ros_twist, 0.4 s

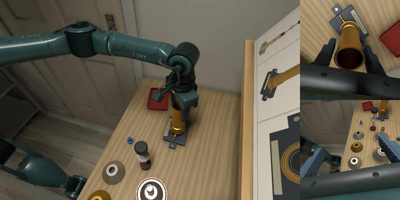R 443 -90 281, -22 88 -41, 97 26 4, 110. L 569 428 132, 0 -1 -100, -68 74 -1, 56. Base. Camera 625 95 591, -28 58 -77, 94 35 -7

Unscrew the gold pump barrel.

right_twist: {linear: {x: 0.000, y: 0.000, z: 0.000}, angular: {x: 0.00, y: 0.00, z: 0.00}}
right_gripper: {position: 0.110}
left_twist: {linear: {x: 0.000, y: 0.000, z: 0.000}, angular: {x: 0.00, y: 0.00, z: 0.01}}
left_gripper: {position: 0.035}
cmd_vel: {linear: {x: 0.000, y: 0.000}, angular: {z: 0.000}}
